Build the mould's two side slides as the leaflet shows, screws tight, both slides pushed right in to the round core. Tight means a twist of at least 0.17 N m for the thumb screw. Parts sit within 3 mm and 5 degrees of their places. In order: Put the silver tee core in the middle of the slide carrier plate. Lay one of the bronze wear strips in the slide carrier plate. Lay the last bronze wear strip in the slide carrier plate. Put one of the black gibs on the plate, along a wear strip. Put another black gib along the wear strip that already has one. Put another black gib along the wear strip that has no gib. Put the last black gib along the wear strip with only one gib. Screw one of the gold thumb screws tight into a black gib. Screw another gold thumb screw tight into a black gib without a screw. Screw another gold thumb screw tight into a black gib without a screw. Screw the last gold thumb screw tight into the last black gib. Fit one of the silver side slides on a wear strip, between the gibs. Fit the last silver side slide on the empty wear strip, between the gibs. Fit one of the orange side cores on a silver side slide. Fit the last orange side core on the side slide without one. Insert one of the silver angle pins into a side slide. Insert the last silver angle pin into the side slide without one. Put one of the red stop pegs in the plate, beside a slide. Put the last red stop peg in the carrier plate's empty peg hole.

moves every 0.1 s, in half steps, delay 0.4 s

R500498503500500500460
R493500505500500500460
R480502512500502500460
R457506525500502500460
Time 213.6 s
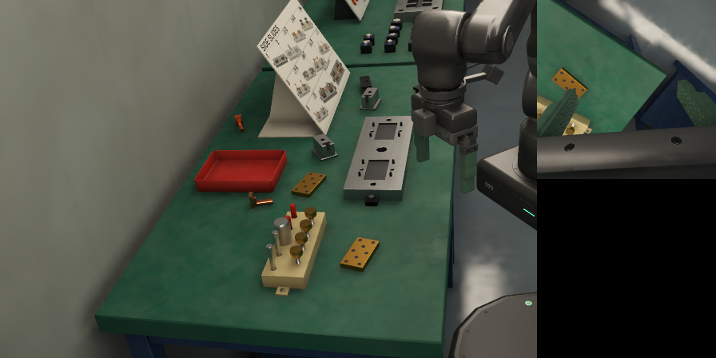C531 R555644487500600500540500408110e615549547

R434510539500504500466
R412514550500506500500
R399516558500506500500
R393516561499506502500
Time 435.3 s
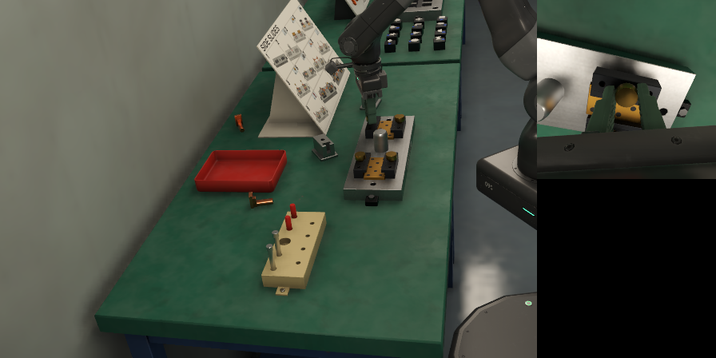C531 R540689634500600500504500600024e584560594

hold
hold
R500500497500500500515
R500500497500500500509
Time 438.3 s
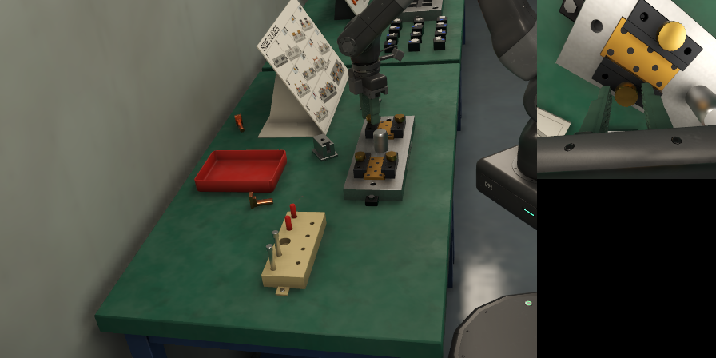C531 R540689634500600500552499414033e583560594

R503498500500382500500
R501500498500382500500
R501500498500392500467
R501498498500432500500
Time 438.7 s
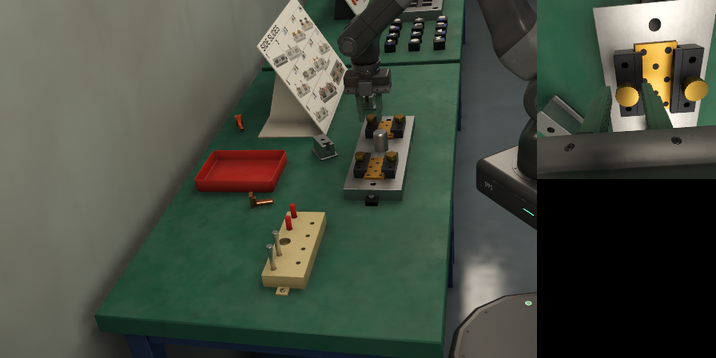C531 R539689634500600500599500487033e583560594

hold
hold
hold
hold
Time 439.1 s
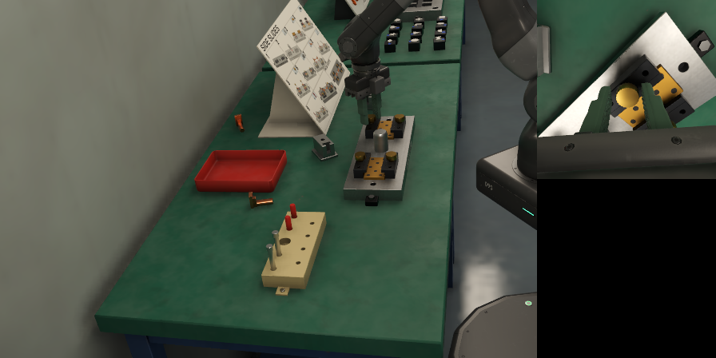C531 R540689634500600500574500567033e583560594

R500500497499508502500
R500500497500548500500
R500500497500594500500
R500500497502616501500
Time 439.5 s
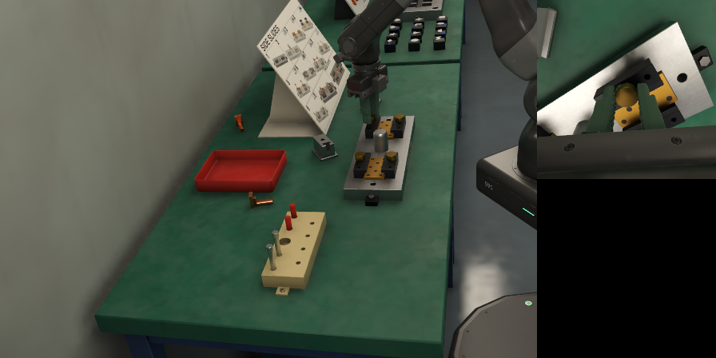C531 R540689634500600500567500574024e583560594

R500500497502620501500
R500500497500618500500
R500500497500618500500
R500500497500620500500
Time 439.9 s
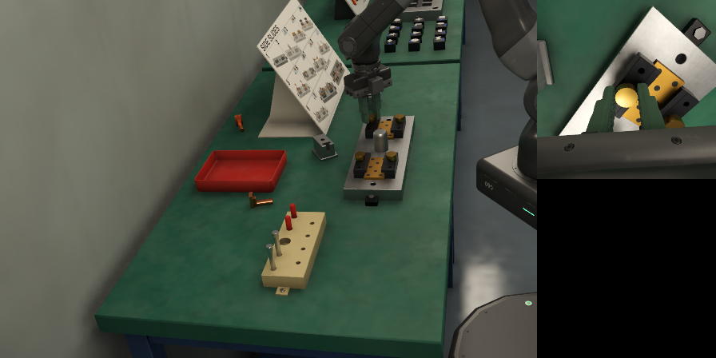C531 R540689634500600500593500536024e583560594

R500500497500620500500
R500500497500620500500
R500500497500620500500
R500500497500620500500
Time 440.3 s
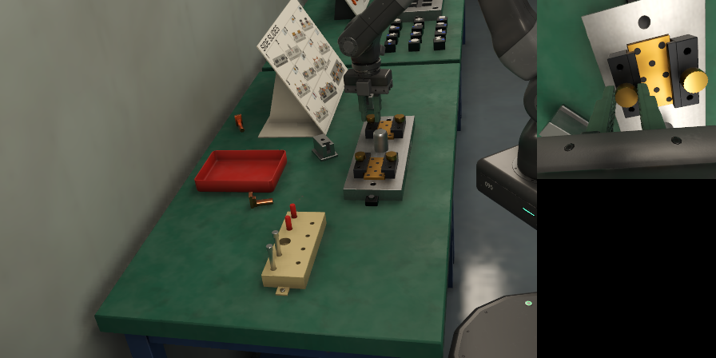C531 R540689634500600500587500451024e583560594

R500500497500620500500
R500500497500620500500
R500500497500618500500
R500500497500618500500
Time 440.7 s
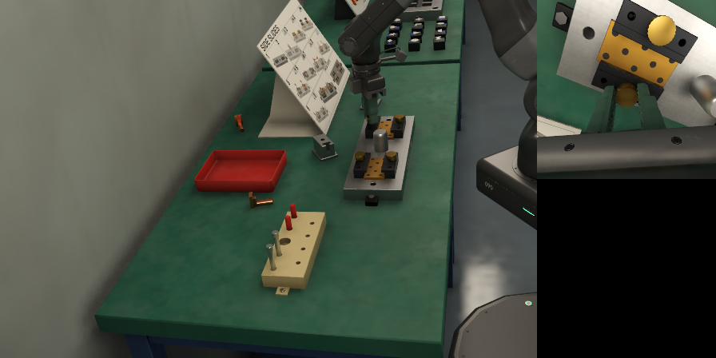C531 R540689634500600500516500401024e583560594

R500500497500620500500
R500500497500620500500
R500500497500620500500
R500500497500620500500
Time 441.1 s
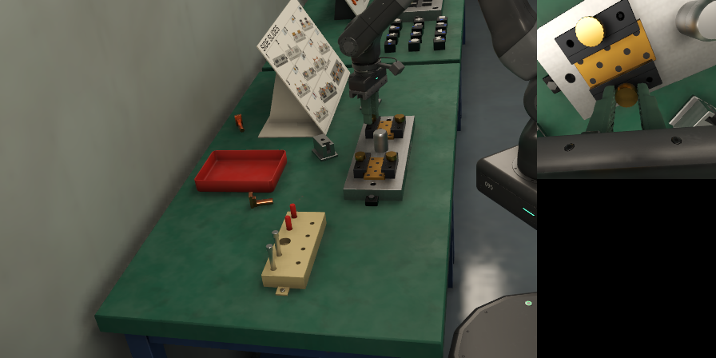C531 R540689634500600500433500425024e583560594

R500500497500620500500
R500500497500620500500
R500500497500618500500
R500500497500618500500
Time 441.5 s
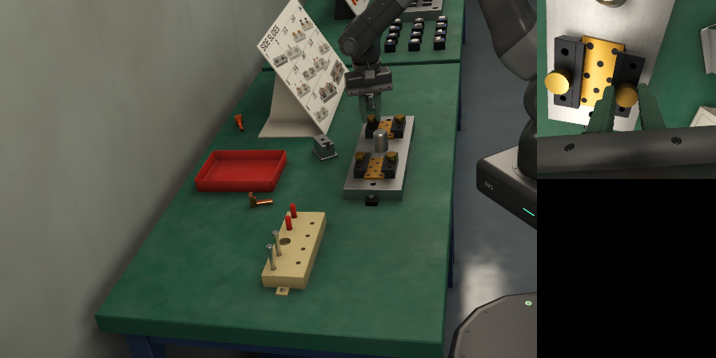C531 R540689634500600500400500505024e583560594

R500500497500620500500
R500500497500620500500
R500500497500612500500
R500500497500570500500
